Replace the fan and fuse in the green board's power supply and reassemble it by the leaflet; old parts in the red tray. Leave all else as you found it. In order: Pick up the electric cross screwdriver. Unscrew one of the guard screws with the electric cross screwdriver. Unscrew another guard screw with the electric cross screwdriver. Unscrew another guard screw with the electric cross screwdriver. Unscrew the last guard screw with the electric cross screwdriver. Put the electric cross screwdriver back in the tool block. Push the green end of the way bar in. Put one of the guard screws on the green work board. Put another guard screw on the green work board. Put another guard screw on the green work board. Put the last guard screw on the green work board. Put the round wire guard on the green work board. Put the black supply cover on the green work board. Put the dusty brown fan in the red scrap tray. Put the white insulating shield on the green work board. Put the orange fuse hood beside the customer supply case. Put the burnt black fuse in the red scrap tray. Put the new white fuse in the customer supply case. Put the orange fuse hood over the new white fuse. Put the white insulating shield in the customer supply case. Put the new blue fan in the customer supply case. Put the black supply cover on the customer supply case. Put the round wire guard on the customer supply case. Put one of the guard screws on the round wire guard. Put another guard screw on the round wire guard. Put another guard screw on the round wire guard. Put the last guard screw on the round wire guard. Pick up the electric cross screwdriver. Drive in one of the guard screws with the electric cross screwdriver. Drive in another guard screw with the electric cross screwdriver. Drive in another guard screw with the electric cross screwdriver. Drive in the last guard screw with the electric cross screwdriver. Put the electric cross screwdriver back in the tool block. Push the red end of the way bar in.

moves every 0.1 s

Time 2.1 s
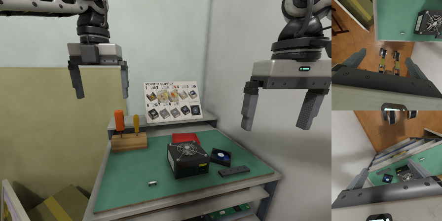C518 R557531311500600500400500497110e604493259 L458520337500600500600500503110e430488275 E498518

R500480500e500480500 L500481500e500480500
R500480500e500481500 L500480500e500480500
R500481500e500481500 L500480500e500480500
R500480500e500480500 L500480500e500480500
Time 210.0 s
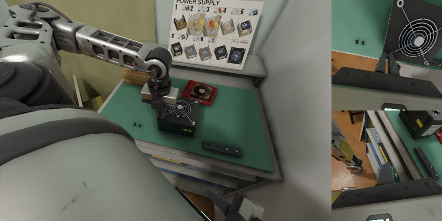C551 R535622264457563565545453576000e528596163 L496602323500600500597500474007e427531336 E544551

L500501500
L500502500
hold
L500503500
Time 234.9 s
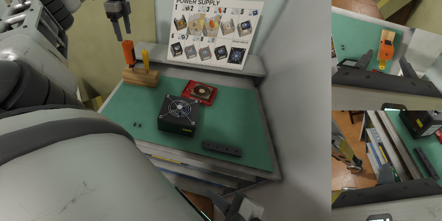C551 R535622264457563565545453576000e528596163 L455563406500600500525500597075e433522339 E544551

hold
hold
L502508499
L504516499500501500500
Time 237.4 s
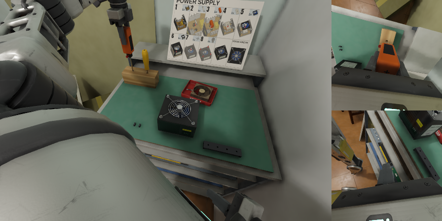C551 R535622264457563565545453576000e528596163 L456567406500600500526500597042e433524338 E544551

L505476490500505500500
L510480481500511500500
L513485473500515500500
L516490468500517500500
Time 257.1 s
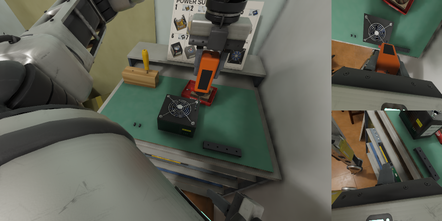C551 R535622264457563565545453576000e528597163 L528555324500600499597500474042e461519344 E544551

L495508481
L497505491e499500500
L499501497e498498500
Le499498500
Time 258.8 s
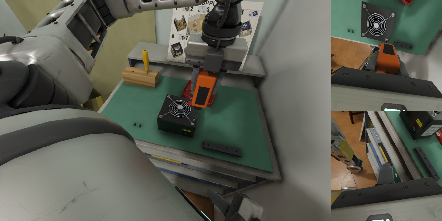C551 R535622264457563565545453576000e528596164 L526562316500600498596500474042e461521344 E544551

L500507501
hold
hold
hold
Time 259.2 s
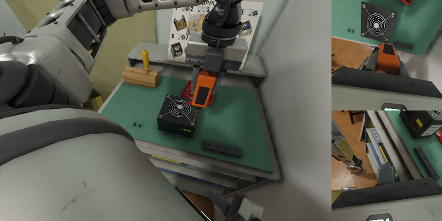C551 R535622264457563565545453576000e528597163 L526562316500600498596500474042e461521344 E544551

L500507500
hold
hold
L500507500
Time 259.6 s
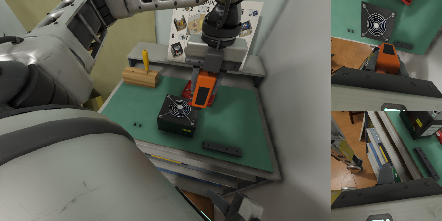C551 R535622264457563565545453576000e528597163 L526562315500600498596500474042e461521344 E544551

hold
L500507500
hold
L500507500
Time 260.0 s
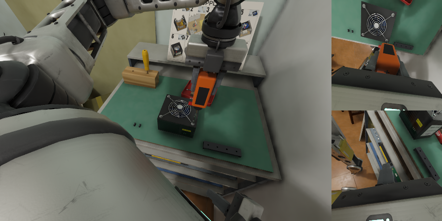C551 R535622264457563565545453576000e528596163 L526562315500600499596500474042e461521344 E544551

hold
L500508501
hold
L500507500
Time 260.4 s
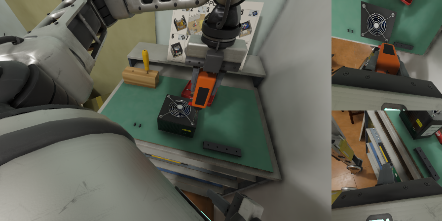C551 R535622264457563565545453576000e528597163 L526563316500600498596500474042e461521344 E544551

L500507500
hold
hold
L500507500
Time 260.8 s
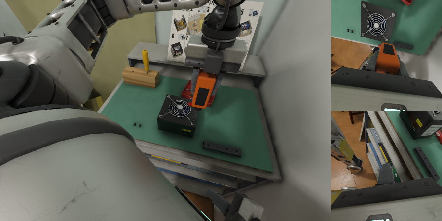C551 R535622264457563565545453576000e528597163 L526563315500600499597500474042e461521344 E544551

hold
hold
hold
hold
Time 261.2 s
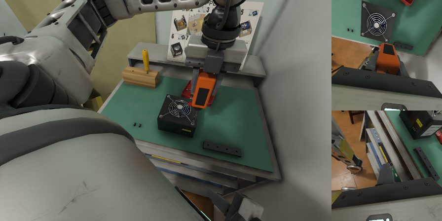C551 R535622264457563565545453576000e528596163 L526563315500600499597500475042e461521344 E544551

hold
hold
hold
R505494510504499496500 L500498500
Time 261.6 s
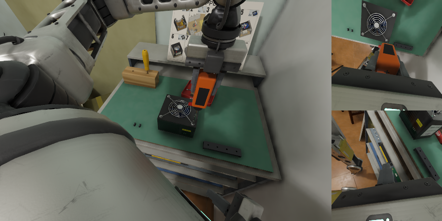C551 R535622264457563565545452576000e528596163 L526563315500600498597500476042e461521344 E544551

R509486521508498492500 L501489500500502500500
R512480528511497490500 L510483498500499500500
R514476531514497488500e511509522 L522481495500494499500
R514475533514497488500e510509524 L534495493500487500500
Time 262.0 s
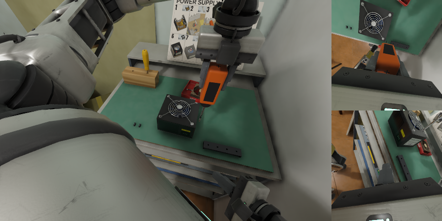C551 R540612277464557574532433567000e533600171 L532557314500600498598500482042e466518344 E544551

R513474533514497488500e512508524 L544505492500483500500
R513472532514497488500e513506523 L549512491500482500500
R512471531514497487500e514505524 L550515490500482499500
R510470530514497487500e515504524 L547517491501482499500
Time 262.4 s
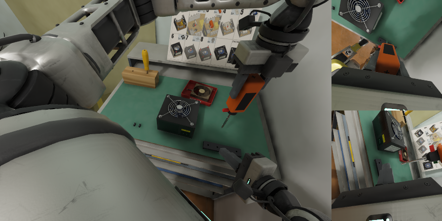C551 R546600291470546583514416552000e539603182 L554563310500600498600500509042e485518340 E544551

R509470530514497488500e515503524 L542517492501484499500
R508470528514497488500e514502524 L532514493500488499500
R507471525513497489500e513501522 L519511495500492499500
R506477520510498491500 L502506496500496499500
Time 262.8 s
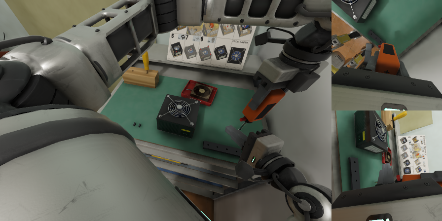C551 R549587303473534590497406534000e545604192 L565569307501600499597499525042e498520335 E544551

R504484514507498494500 L489502496
R501491507504499497500 L487500497
L491499498
L494499498
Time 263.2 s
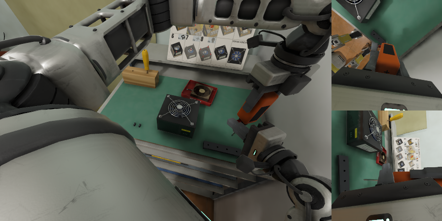C551 R550584306473531591492405530000e548604196 L561569306501600498597499525042e495520337 E544551

L494499498
L494499498
L493499498
hold
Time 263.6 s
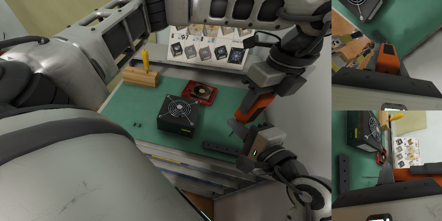C551 R550584306473531591492405530000e548604196 L558569305502600499597499525042e493520337 E544551

hold
hold
R499510492496501503500 L504495502
R496520483492502507500 L506490506500499501500
R493527476489503510500e484500479 L495486513500496500500
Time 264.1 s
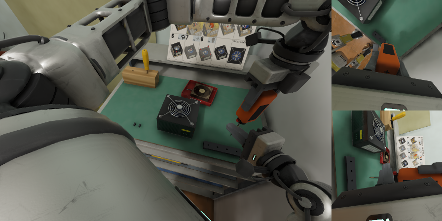C551 R549588302473535590498407535000e546604192 L560567306501600498597500526042e494519337 E544551

R492530473487503512500e482499477 L480486521500493500500
R490531471486503513500 L469487529500492500500
R490531470486503513500 L465489533500491500500
R489530469486503512500 L463490535500490500500
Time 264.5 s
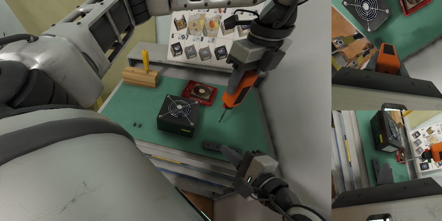C551 R545602290469547583517417553000e539603181 L548562318501600498593499537042e479518342 E544551

R488529469486503512500e484495477 L462491535500489500500
R487527468486503513500e483493478 L462492535500489500500
R486526468486503513500 L463493535500490501500
R486525468486503512500 L463494535500490501500
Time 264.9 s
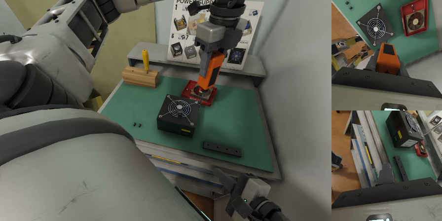C551 R540614275463557573535435568000e532600170 L531559334502600498586499552042e460519344 E544551

R487522469487503511500 L463494535501489500500
R490517475490502509500 L462494535501489500500e465501495
R492512483493501506500 L462494535500490500500e466500493
R496507491496501503500 L463495535500490500500
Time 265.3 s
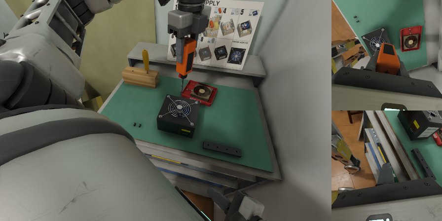C551 R535622264457562565545452575000e529597163 L515557350502600499576499565042e444520342 E544551

L463495535500490500500
L463495535500490501500
R500500500 L462495535500489501500
L463496535501489500500
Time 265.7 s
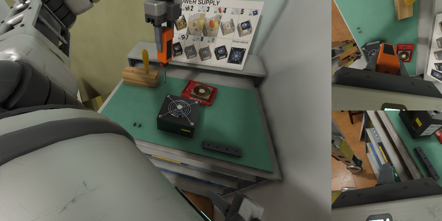C551 R535622264457563565546453576000e529596163 L498555366502600499565500576042e434522339 E544551

L463497535501490500500
L462498536500490500500
L462498536500489500500
L463499535500489500500
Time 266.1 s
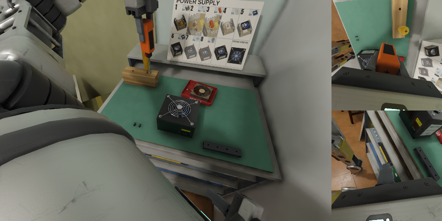C551 R534622264457563565546453576000e529596162 L481554382502600499551500586042e429523336 E544551

L463501535501490501500
L463504535501490501500
L464507535501490500500e505496502
L467511532501491500500
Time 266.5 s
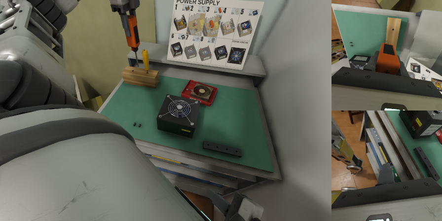C551 R535622264457563565546453576000e529596163 L464556397502600499537500593042e430523337 E544551

L471515528501492500500
L481518519500494501500
L491517511
L498510504501499501500
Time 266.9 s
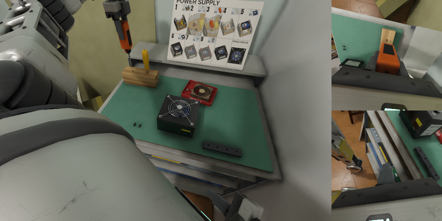C551 R535622264457563565546453576000e529596162 L455564406502600499529500596042e433523338 E544551

hold
hold
hold
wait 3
L501500500
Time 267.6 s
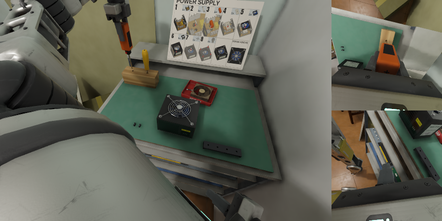C551 R535622264457563565546453576000e529596163 L455565406501600500528499596042e433524338 E544551

L502502499500499499500
L503503499500498499500
L502503499
L501504499
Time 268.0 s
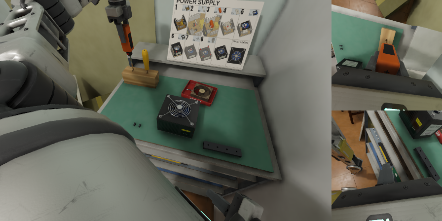C551 R535622264457563565546453576000e529596163 L456566406502600500526499596042e433524338 E544551

L500505500
L499505500
L500504500
L500502500
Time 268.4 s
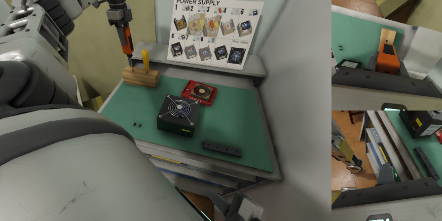C551 R535622264457563565546453576000e529596163 L456569406502600500526500596042e432525338 E544551

hold
hold
L500510500
L501521500
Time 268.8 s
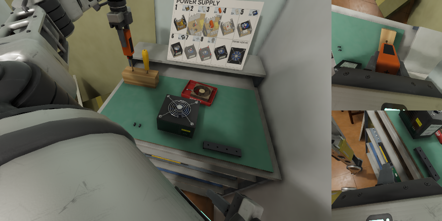C551 R534622264457563565546453576000e529596163 L456573406502600500526499596042e432526338 E544551

L501525500
L501521500
L501516500
L500511500
